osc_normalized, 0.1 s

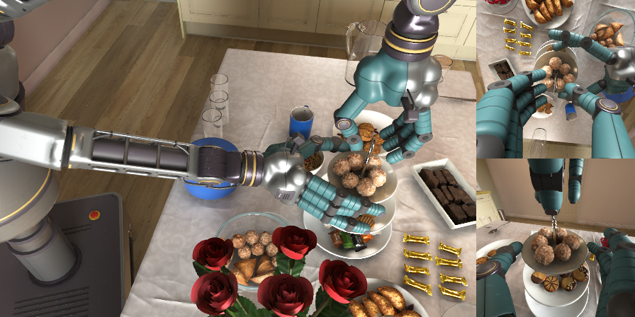R 344 969 964, 15 97 -21, 99 -15 0, 158, tips 0 -96 232, 37 125 232, 0 90 234, -37 124 232. L 347 994 1082, 0 0 -100, -26 -96 0, 43, tips 0 37 232, 37 -34 234, 0 -35 235, -37 -35 235. Camera 870 582 1705, -65 13 -75, 22 98 -2

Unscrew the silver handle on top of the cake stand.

[0.000, 0.000, 0.000, 0.000, 0.000, 0.000, -0.42, 0.000, 0.000, 0.000, 0.000, 0.000, 0.000, 0.000, 0.000, 0.000, 0.000, 0.000, 0.000, 0.003, 0.000, 0.003, -0.002, 0.000, -0.318, 0.57, 0.000, 0.000, 0.000, 0.000, 0.000, 0.000, 0.000, 0.000, 0.000, 0.000, 0.000, 0.000]
